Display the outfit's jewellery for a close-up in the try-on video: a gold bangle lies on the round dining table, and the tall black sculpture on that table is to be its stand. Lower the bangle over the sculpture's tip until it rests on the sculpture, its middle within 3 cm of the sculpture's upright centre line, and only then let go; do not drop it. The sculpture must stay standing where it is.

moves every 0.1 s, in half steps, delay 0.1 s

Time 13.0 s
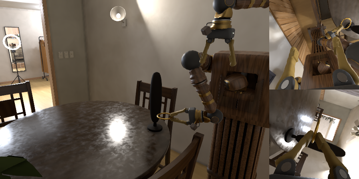C516 R550599477411519540482402508006e574516470 L581526425500600500429500570100e660470439

R507354539501524503500e531364549
R507354539501524503500e534370560
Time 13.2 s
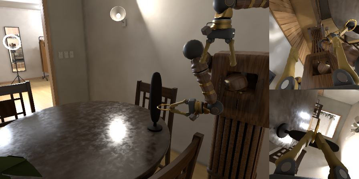C516 R550587480413518546483402508006e576504474 L581526425500600500429500570100e660470439

R505354538501522503500e550374565
R505356538501522503500e548384572
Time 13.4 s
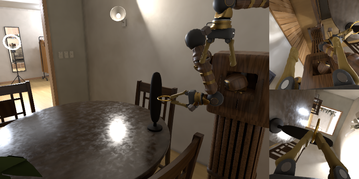C516 R550576483416518551485402509006e581492480 L581526425500600500429501570100e660470439

R501358545501522503500e557394576
R496366554501522503500e542410583
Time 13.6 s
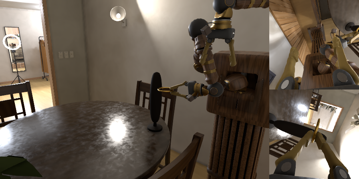C516 R550564486419517556486402510006e586482487 L581526425500600500429500570100e660470439

R484384570501524503500e517432585
R472406586501526503500
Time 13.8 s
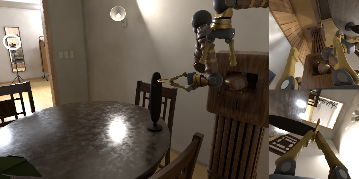C516 R550553490422517561487401510006e590474495 L581526425500600500429500570100e660470439

R460438599502528501500
R454464601502528501500
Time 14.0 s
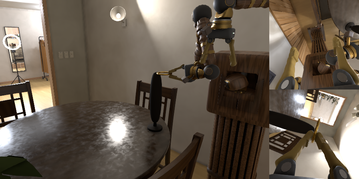C516 R547546497427517566488401511006e589470504 L581526425500600500429500570100e660470439

R460484588502524501500
R469494568502518501500
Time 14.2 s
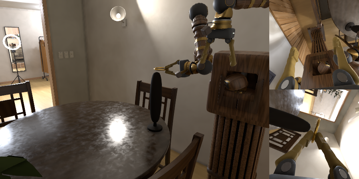C516 R543543505432516572489401512006e586468509 L581526425500600500429500570100e660470439

R482500543
hold
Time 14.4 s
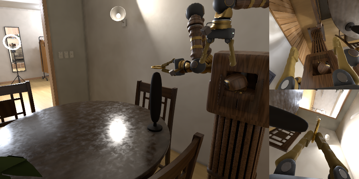C516 R540543510436516575490401512006e584468511 L581526425500600500429500570100e660470439

R499500509500502500500
hold
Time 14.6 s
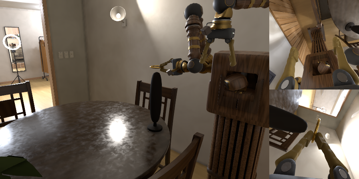C516 R540543512437516576490401512006e584468512 L581526425500600500429500570100e660470439

hold
R504516500
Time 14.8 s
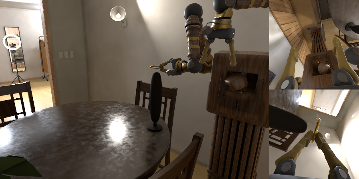C516 R540543512437516576490401512006e584468512 L581526425500600500429500570100e660470439

R504536500
R504556498
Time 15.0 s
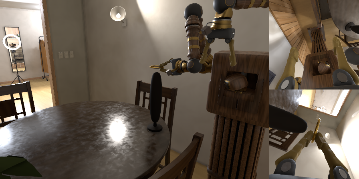C516 R540544512437516576490401512006e583470510 L581526425500600500429500570100e660470439

R503568499
R503574499
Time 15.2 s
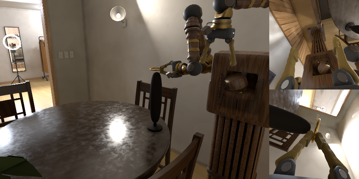C516 R540549511437515576490401512006e580473505 L581526425500600500429500570100e660470439

R504574500
R506568501
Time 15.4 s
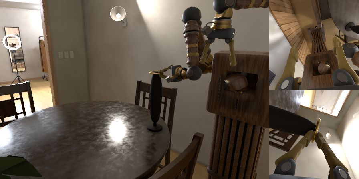C516 R539555511437515576490401512006e577477501 L581526425500600500429500570100e660470439

R506560501
R504550500
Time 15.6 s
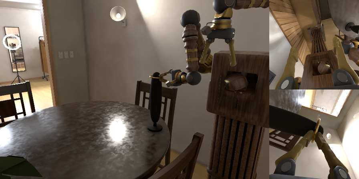C516 R540560511437515576490401512006e575481497 L581526425500600500429500570100e660470439

R504540500
R503526502
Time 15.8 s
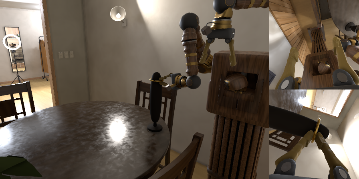C516 R540564511437515576490401512006e574484494 L581526425500600500429500570100e660470439

R505514503499500502510
R506504501497500501504
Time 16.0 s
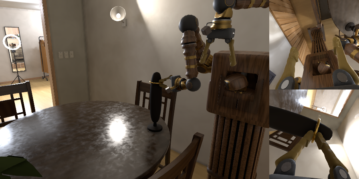C516 R540567511437515576490401512006e573485493 L581526425500600500429501570100e660470439

R506502501498500499497
R504504500500500500491
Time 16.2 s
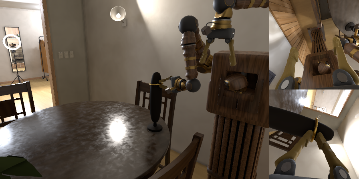C516 R540567511437516576490401512013e573485493 L581526425500600500429500570100e660470439

R503504502
R503512502502500501500
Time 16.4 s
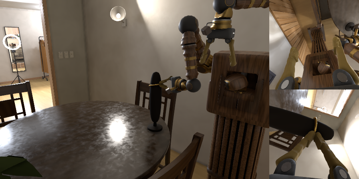C516 R540567511437515576490401512004e573486492 L581526425500600500429500570100e660470439

R503518502503500502500
R503524502504500505500
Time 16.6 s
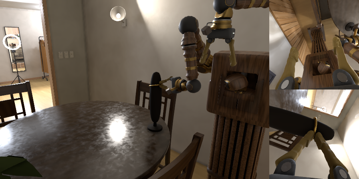C516 R540568511437515576491401512004e573487491 L581526425500600500429500570100e660470439

R503528502504500505500
R503528502504500505500
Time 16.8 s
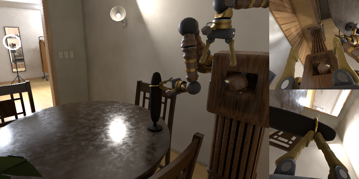C516 R540570511437513577492401510004e572490488 L581526425500600500429500570100e660470439

R503526502
R503522502503500502500
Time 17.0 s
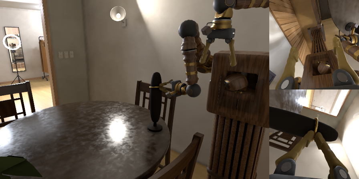C516 R540572510437511577493401509004e572492486 L581526425500600500429500570100e660470439

R503518502
R502516504502500501500
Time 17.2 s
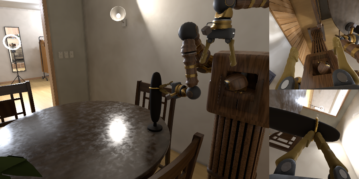C516 R540574510437510577494400508004e571494485 L581526425500600500429500570100e660470439

R502512504
hold
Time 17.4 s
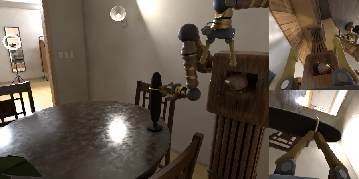C516 R540575510437509577494400507004e571496484 L581526425500600500429500570100e660470439

hold
R502502504500500500500
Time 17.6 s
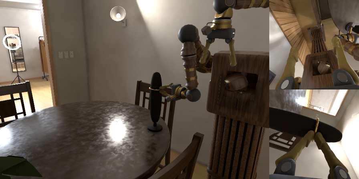C516 R540576510437509577494400507004e571496483 L581526425500600500429500570100e660470439

hold
hold
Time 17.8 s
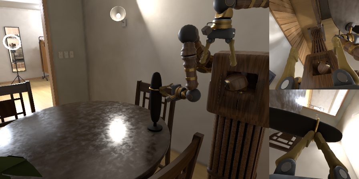C516 R540576510437509577494400507004e571496483 L581526425500600500429500570100e660470439

R502500504
R502500504500500500540
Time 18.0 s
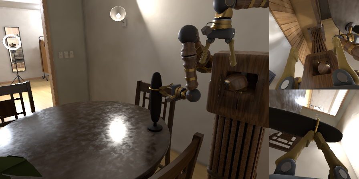C516 R540576510437509577495400507004e571496483 L581526425500600500429500570100e660470439

R503500502500500500540
R508500498500500500540
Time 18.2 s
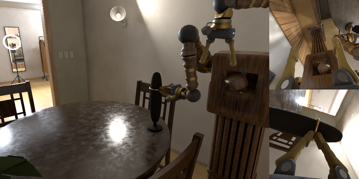C516 R540576510437509577495400507019e571496483 L581526425500600500429500570100e660470439

R514500492500500500532
R524498479
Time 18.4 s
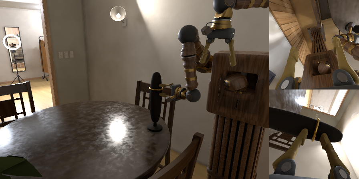C516 R541576510437509577495400507058e571496483 L581526425500600500429501570100e660470439

R536498463
R553492443
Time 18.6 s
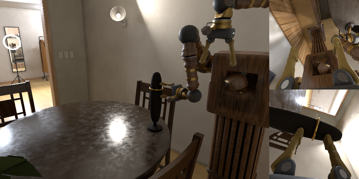C516 R542576508437509577495400507060e573497482 L581526425500600500429501570100e660470439

R567484426
R572476422
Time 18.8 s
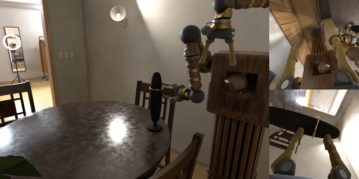C516 R546576503437509577494400507060e576497479 L581526425500600500429501570100e660470439

R565472429
R548476450
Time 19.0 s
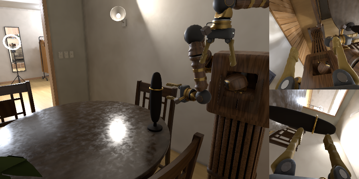C516 R552574496437509577495400507060e580496477 L581526425500600500429501570100e660470439

R530484473
hold
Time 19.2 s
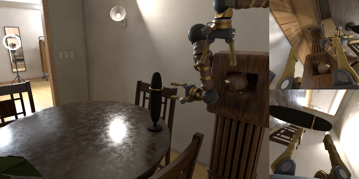C516 R556572492437509577494400507060e582495477 L581526425500600500429501570100e660470439

hold
hold
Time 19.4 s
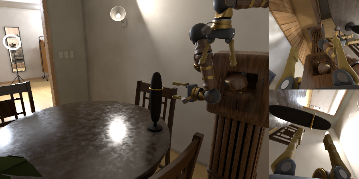C516 R556571491437509577494400507060e582495477 L581526425500600500429501570100e660470439

R503500502
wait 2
R503502502
hold
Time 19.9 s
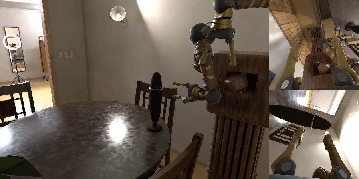C516 R556571491437509577495400507060e582495477 L581526425500600500429500570100e660470439

hold
hold
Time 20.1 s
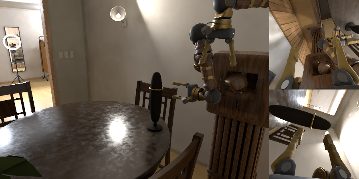C516 R556571491437509577495400507060e582495476 L581526425500600500429500570100e660470439

hold
hold
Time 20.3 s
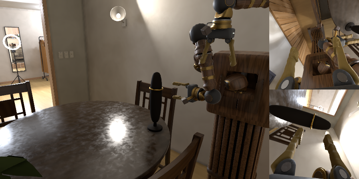C516 R556571491437509577495400507060e582495476 L581526425500600500429500570100e660470439

hold
hold
